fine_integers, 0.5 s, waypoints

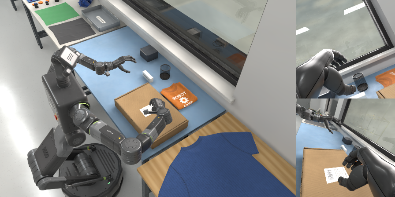R 438 -235 191, -6 49 -87, 53 75 38, 33, tips 15 23 124, 21 71 125, 4 71 125, -12 71 122, -27 74 110. L 513 144 221, 76 -30 -58, -62 -3 -79, 69, tips 15 -5 124, 21 -89 126, 4 -89 125, -12 -90 122, -27 -89 109. Base. Camera -129 -1085 1385, 36 57 -74, 85 -53 1
43765,-23486,19135,-7737,-27528,-6869,3320,1489,2294,12419,2125,7113,12537,407,7115,12521,-1248,7147,12187,-2698,7362,10961,51307,14375,22059,-16495,18521,-11411,6948,1497,-473,12424,2116,-8935,12555,404,-8907,12532,-1233,-8954,12175,-2686,-8897,10919,0,0,0

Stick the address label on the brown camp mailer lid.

44685,-29930,21361,-7976,-27471,-7362,5008,1479,1249,12420,2128,8080,12542,404,8184,12527,-1251,8213,12193,-2771,8341,10872,51307,14371,22046,-16498,18517,-11417,6997,1499,-443,12422,2111,-8956,12553,409,-8978,12533,-1228,-9024,12173,-2740,-9170,10817,-3,-16,-2
